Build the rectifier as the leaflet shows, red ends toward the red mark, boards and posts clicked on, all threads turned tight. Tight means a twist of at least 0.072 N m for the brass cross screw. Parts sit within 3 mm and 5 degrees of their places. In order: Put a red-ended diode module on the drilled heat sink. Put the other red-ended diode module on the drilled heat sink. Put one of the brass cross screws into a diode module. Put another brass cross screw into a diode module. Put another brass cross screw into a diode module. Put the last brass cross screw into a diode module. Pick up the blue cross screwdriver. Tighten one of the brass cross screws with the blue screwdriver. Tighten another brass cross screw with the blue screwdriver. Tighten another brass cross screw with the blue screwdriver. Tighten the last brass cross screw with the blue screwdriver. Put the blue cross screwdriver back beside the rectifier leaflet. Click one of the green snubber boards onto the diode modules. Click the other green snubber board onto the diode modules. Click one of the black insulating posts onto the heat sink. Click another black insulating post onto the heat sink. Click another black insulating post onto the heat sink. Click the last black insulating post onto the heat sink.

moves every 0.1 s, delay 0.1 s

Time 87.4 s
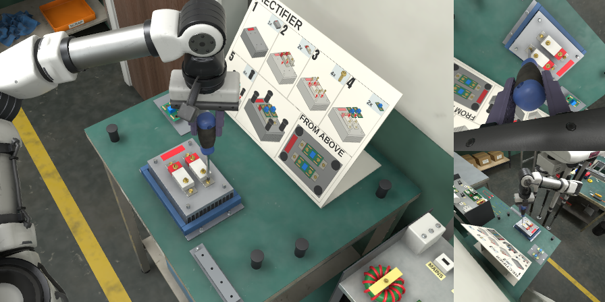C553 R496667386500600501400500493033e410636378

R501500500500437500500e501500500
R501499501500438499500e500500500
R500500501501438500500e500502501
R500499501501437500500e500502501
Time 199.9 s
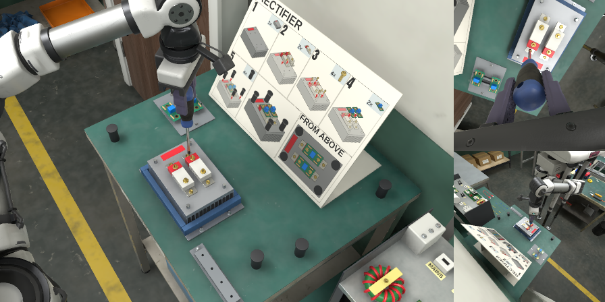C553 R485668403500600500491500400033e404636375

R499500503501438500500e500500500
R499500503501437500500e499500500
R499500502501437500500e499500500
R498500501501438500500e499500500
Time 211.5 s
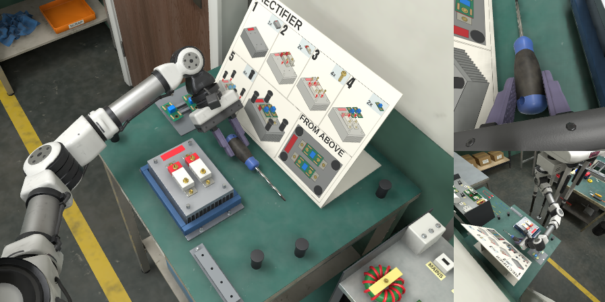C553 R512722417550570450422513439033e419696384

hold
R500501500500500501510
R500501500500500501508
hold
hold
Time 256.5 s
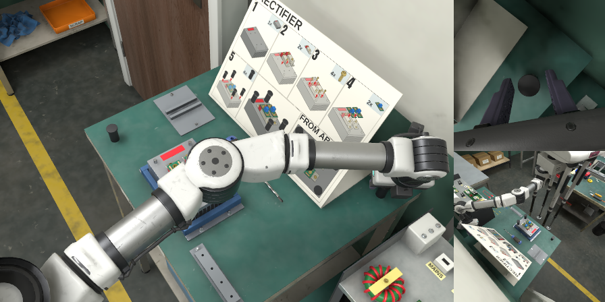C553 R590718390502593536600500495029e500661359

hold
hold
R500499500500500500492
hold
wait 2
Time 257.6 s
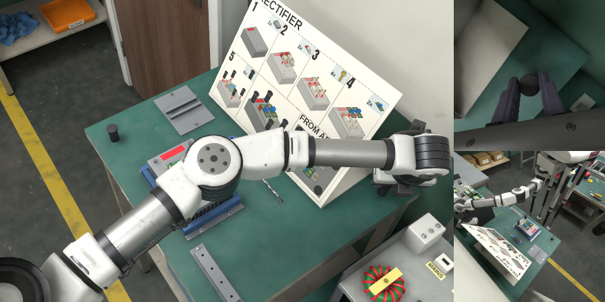C553 R590715389502593537600500495025e499659360

R480488486499500500500
R475487485499501500500
R472485485499502501500
R468483486499505501500
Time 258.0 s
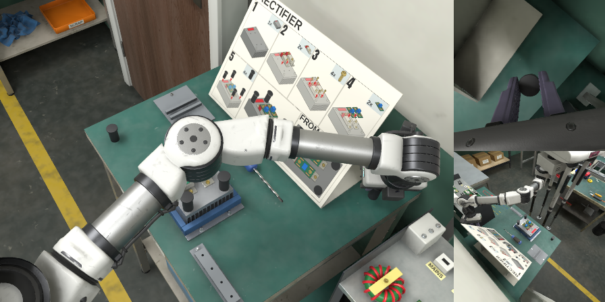C553 R582710384503593536600499494025e490653366

R465482486499509501500
R460481489499515500500
R457481492499522500500
R455482497499530500500
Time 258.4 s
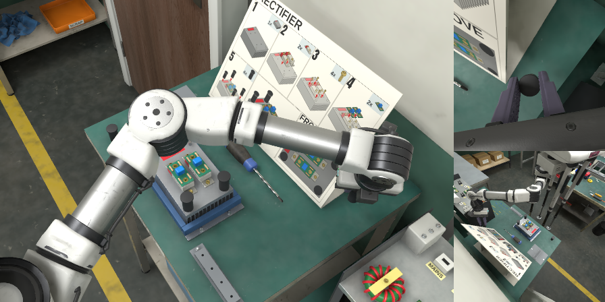C553 R568703378507593536598500482025e476646374

R455484501499537501500
R456486506499541501500e432504519
R458489509499543501500e433513516
R461491512499544501500
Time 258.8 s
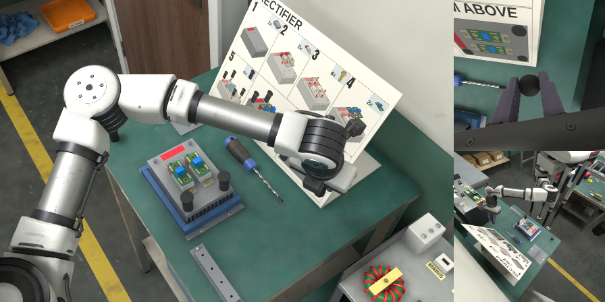C553 R550696378522593529579500439025e450643382

R462493514499545500500
R463495516499546500500
R462496518499545500500
R462498520499545500500
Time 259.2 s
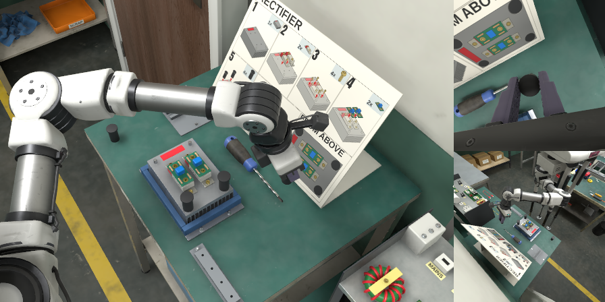C553 R534693383534593511529500404025e425651386

R461499522499545500500
R459501525500545500500
R455502527500545500500
R450505530500543501500
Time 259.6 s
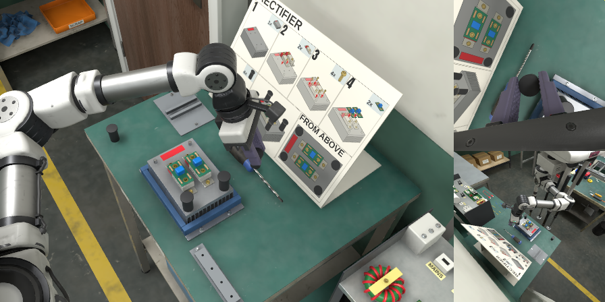C553 R518692392534593489468500405025e413662386

R447506533500540501500
R449508532500531501500e486505496
R453508529500521500500e482495494
R460508523501511501500e481490493
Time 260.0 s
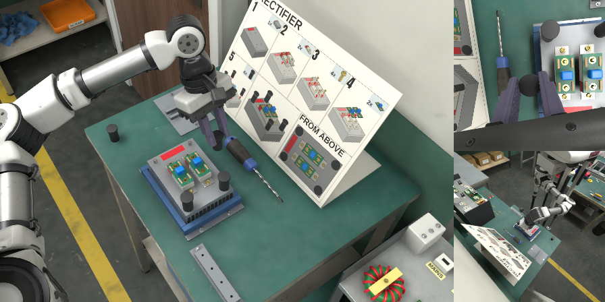C553 R498695404524593473424500435025e406668384

R468507517e481486492
R481510510500501501500e487490494
R493512504
R500509500
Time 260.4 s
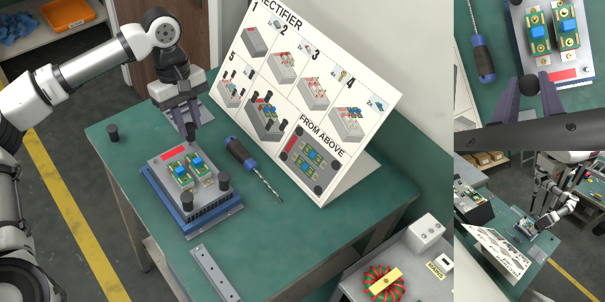C553 R485698412520594471418500443025e399664381

hold
R500500500
hold
hold
R500500500500500499500
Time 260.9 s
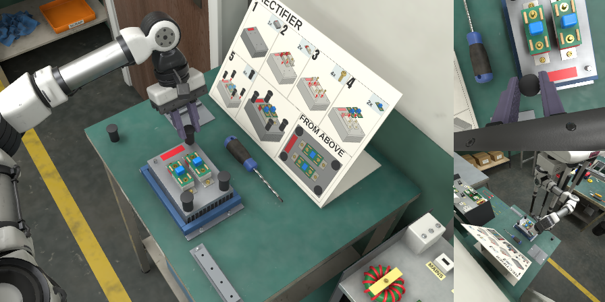C553 R485700412520594471418500443025e399665381

R500500500499500498500
R499500500498500498500
R500501500
R500502500
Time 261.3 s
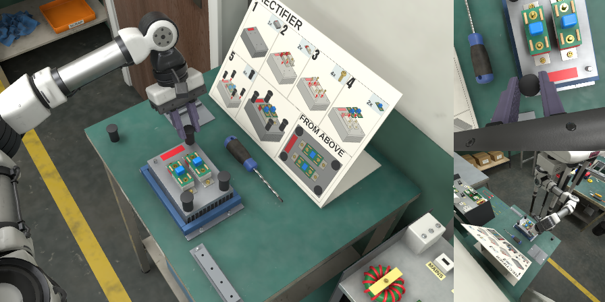C553 R485700412522593469418501443025e398666381

R500504500
R500505500
R500505500
R500505500
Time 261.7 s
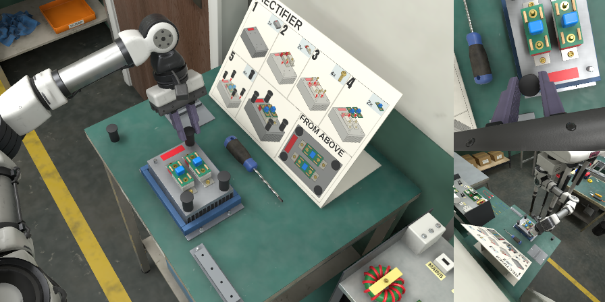C553 R485702412522593469418501443025e398667381

R500506500
R500506500
R500500500
hold
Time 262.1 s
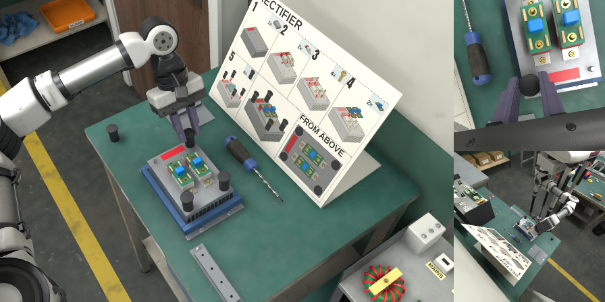C553 R485703412522593469418501443025e398667381

hold
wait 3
R500503500
R500505500
R500507500
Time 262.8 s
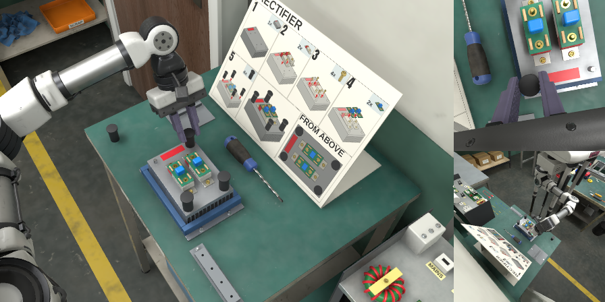C553 R485703412522593469418501443025e398667381

R500509500500500500500
hold
hold
R500505500
R500502500
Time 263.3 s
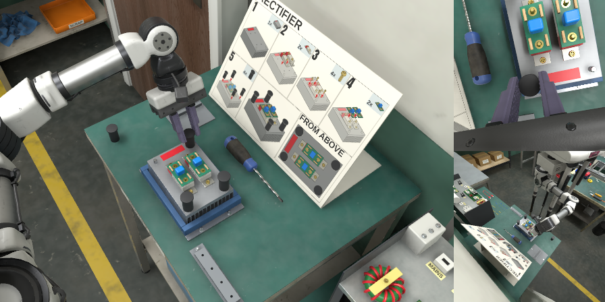C553 R485703412522593469418501443025e398668381

R500500500
R500498500
hold
hold
R500500500500500500500
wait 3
R500500500500500500512
hold
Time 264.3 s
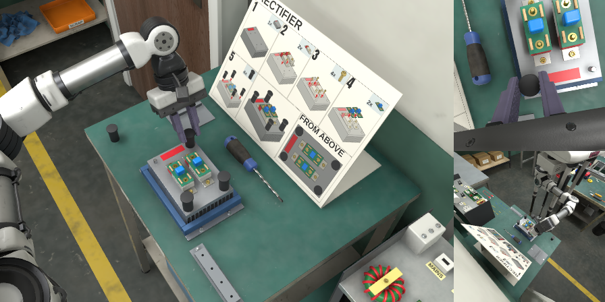C553 R485703412522593469418500443025e398667381

hold
hold
R500497500
R500489500500500499500
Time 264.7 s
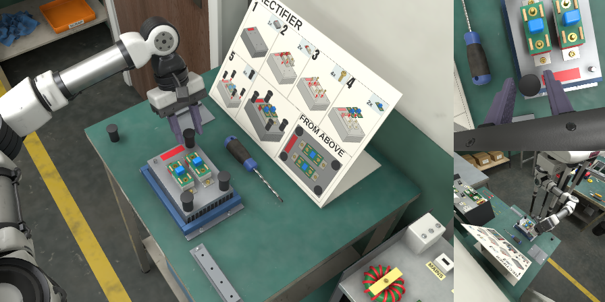C553 R485703412522593469418500443037e398667381

R497483501501500499500
R492482503502500501500
R483485506503500503500
R472489510505500504500
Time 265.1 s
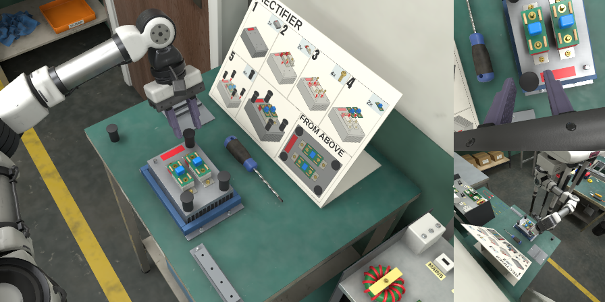C553 R483697412521593471418501443037e397663381

R460493514508500505506e478483487
R451497517510500507500e472474481
R445501519510500508500e471477479
R444506519510500508500e471487479
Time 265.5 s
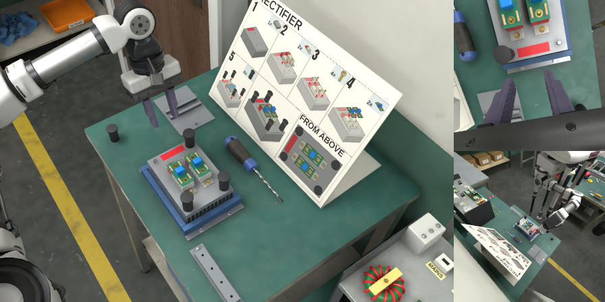C553 R469695417515597480418501443043e390658376

R445512519510500507500
R448518518510500507500
R455523515509500506500
R469528511506500505500
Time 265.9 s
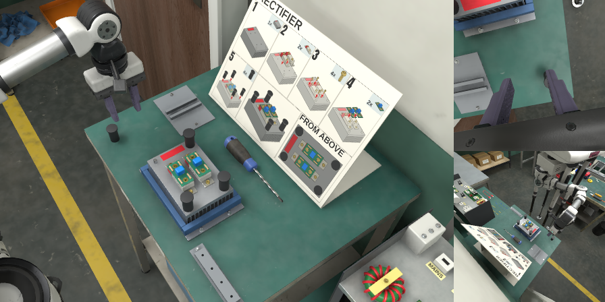C553 R444700425504600495418501443043e376656366

R482528507504500503500
R493523503
R497515500
R500507500
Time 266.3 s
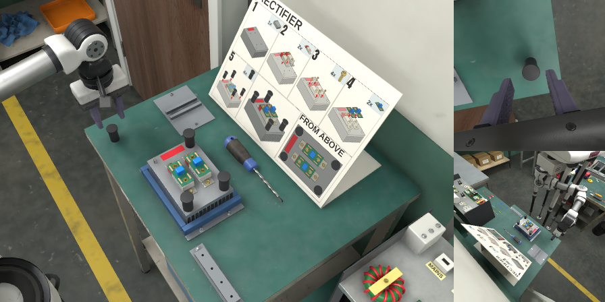C553 R438709428501600500418501443043e373659365

R500503500
hold
hold
hold
R500505500
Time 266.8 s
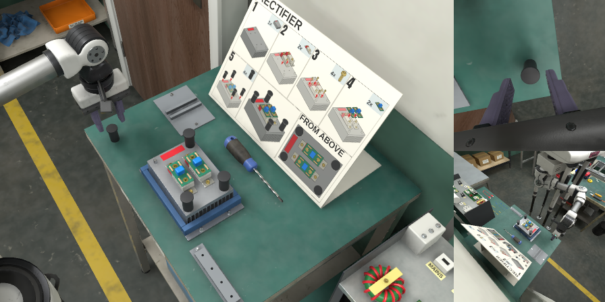C553 R438711428501600500418501443043e373660365

R499510500
R499514500
R499515500
R500513500
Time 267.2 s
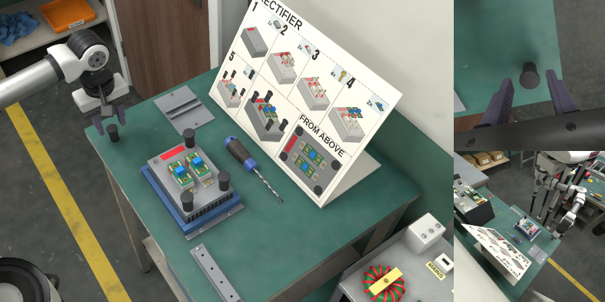C553 R437716428501600500418501443043e373662365

R500510500
R500505500
hold
hold
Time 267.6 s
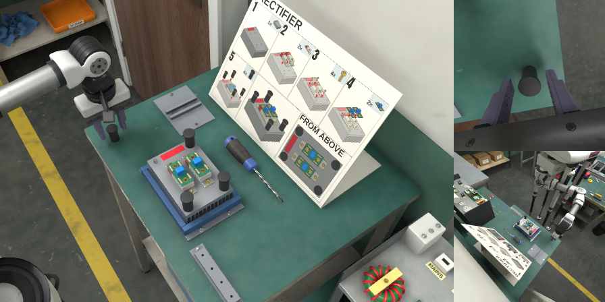C553 R437719428501600500418501443043e373664365

R500500500500500500475
hold
hold
hold
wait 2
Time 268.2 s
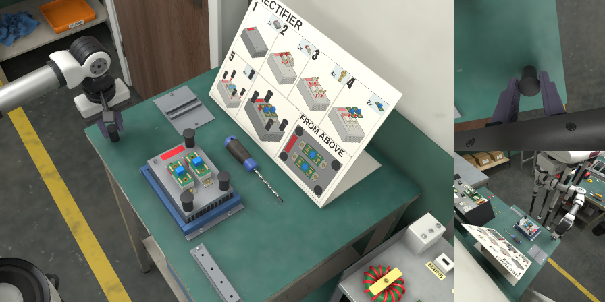C553 R437719428501600500418501443025e373664365

hold
R500500500500500500492
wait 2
R500493500
R500485500
R502475499
R504469496
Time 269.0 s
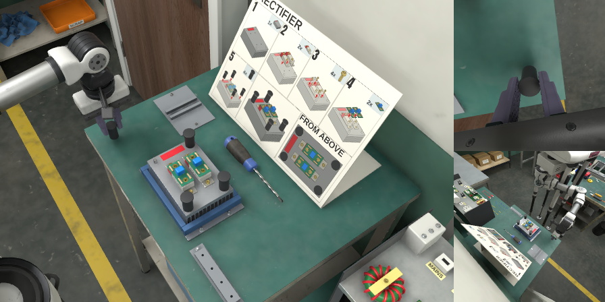C553 R437715428501600500418501443025e373662364

R511464490
R517464482
R526468475
R531475469
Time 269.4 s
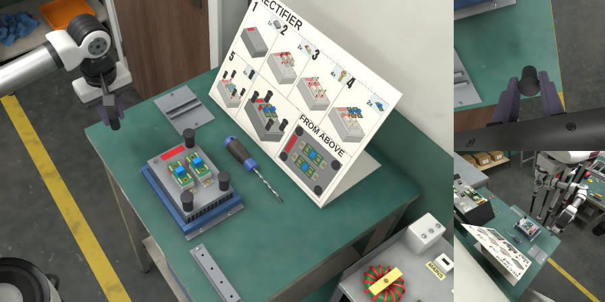C553 R442701423501600501418501443025e374655364

R536485466500500500500
R536492464
R535499466
R531503470
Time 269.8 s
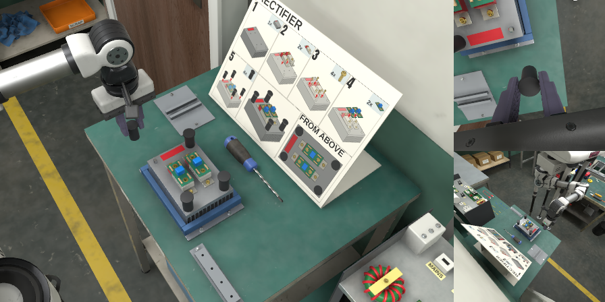C553 R457696409500600501418501443025e377650366

R524507477
R517510483
R509512490
R504512496
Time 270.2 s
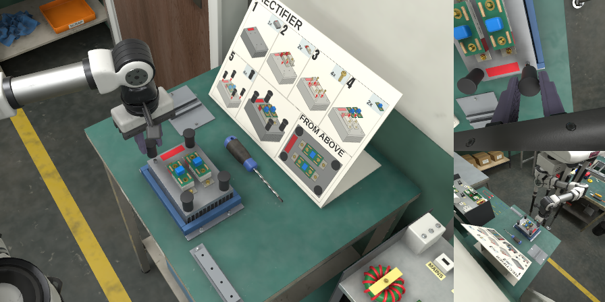C553 R466699400500600501418501443025e381649368

R501508500
hold
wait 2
R500501500
R500501501
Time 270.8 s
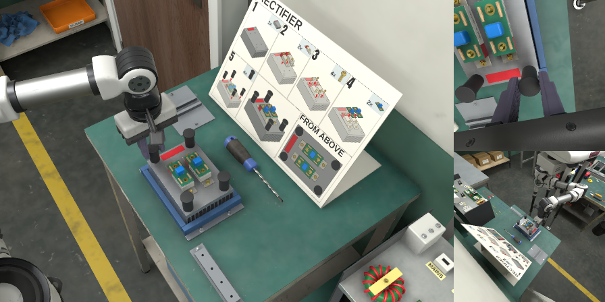C553 R466701400501600500418501443025e381651369

R500502501
hold
R500502500
R500503500
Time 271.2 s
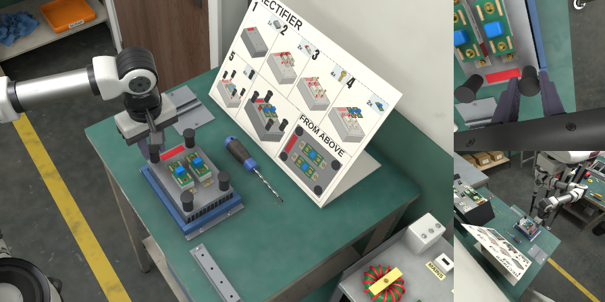C553 R466702400501600500418501443025e381651369

R500505500
R500506500
R500506500
R500506500
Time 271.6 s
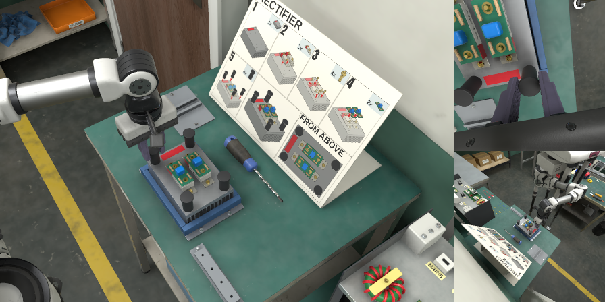C553 R466704400501600500418501443025e381652369

R500505501
R500500500
hold
hold
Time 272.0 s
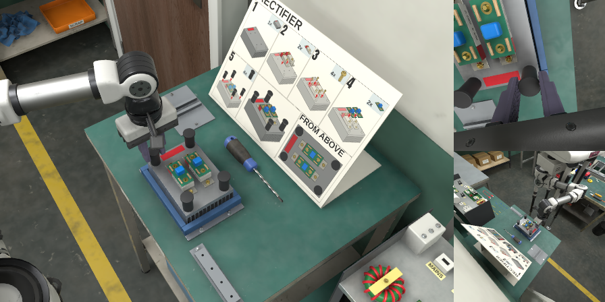C553 R466704400501600500418501443025e381652369

hold
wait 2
R500503501
R500505501
R500507500
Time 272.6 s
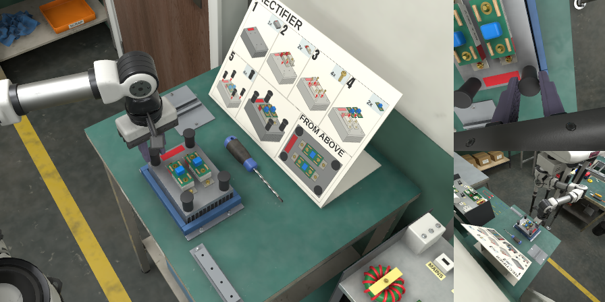C553 R466704400501600500418501443025e381652369

R500509500
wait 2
R500505501
R500501501
R500500501
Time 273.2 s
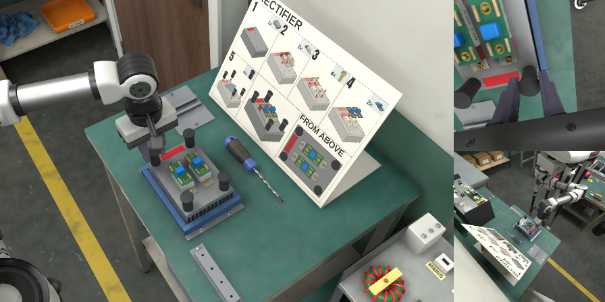C553 R466705400501600501418501443025e381652369

R500498501
hold
hold
R500500500
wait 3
R500500500500500500512
hold
hold
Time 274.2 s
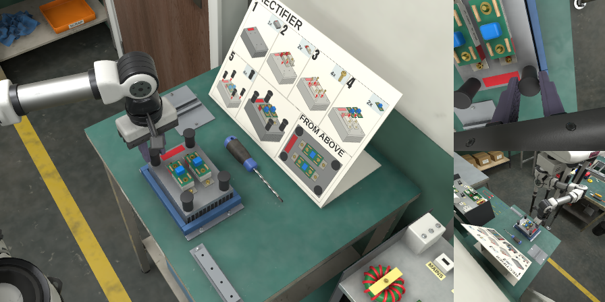C553 R466705400501600500418501443025e381652369

hold
hold
hold
R500497500
R500489500
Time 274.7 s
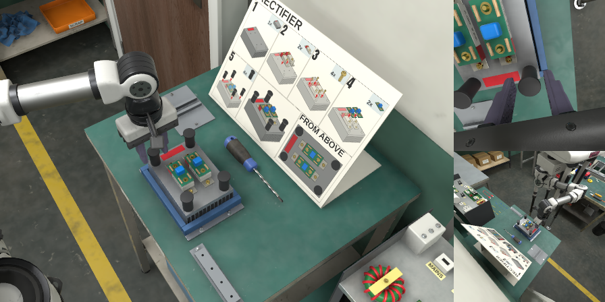C553 R466705400501600500418501443037e381652369

R500479500
R500469499
R499461497
R497454493
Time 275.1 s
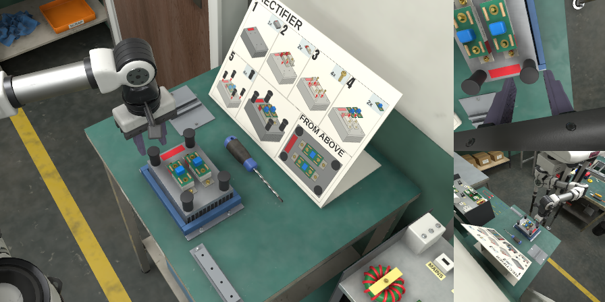C553 R466693400501600501418501443037e382647368

R495456488500500500533
R494465481
R493479478
R493493478
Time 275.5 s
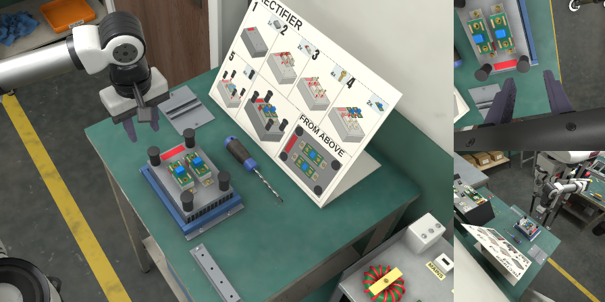C553 R464679394501600501418501443037e381641365

R494502483
R497504490
hold
hold
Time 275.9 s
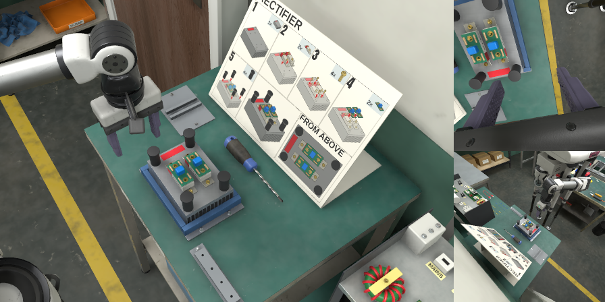C553 R462679388501600501418501443070e378640362

hold
hold
hold
hold
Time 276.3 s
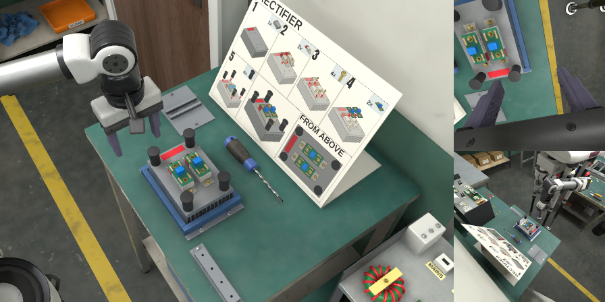C553 R462679388501600501418501443070e378641362

hold
hold
hold
hold
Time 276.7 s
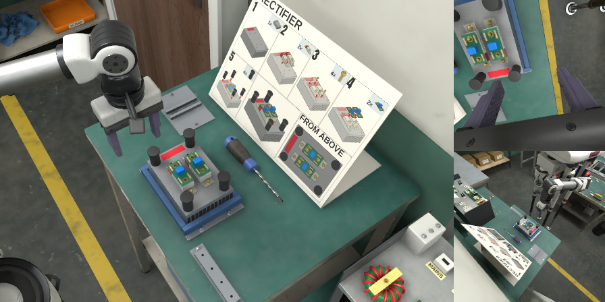C553 R462679388501600501418501443070e378641362

done
